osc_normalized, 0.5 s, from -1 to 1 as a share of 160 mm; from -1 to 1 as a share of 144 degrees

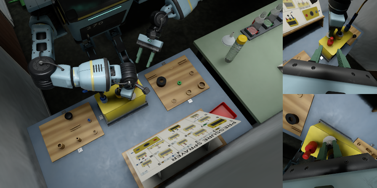R 512 -61 210, -1 1 -100, 69 -72 -2, 19. L 428 54 288, 45 -64 -62, -82 -57 0, 46. Base. Camera 895 -215 1141, -35 20 -92, 49 87 0

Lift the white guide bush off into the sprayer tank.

[0.002, 0.001, 0.003, 0.001, 0.001, 0.000, 0.39, 0.000, 0.000, 0.000, 0.000, 0.000, 0.000, 0.16, 0.000, 0.000, 0.000]
